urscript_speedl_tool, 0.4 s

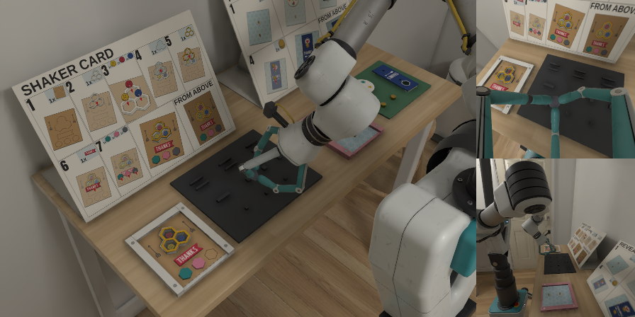R 21 742 687, -55 81 20, 73 35 59, 15, tips 0 -14 166, 12 6 167, -13 7 167. Camera 808, 0 71 71, 100 0 0

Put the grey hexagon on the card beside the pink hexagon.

speedl(in_tool([-0.109, -0.150, 0.041, -0.01, -0.36, -0.16]), a=5)
rq_move(254)
set_thumb([0.000, 0.000, 0.000])
set_index([0.000, 0.000, 0.000])
set_middle([0.000, 0.000, 0.000])
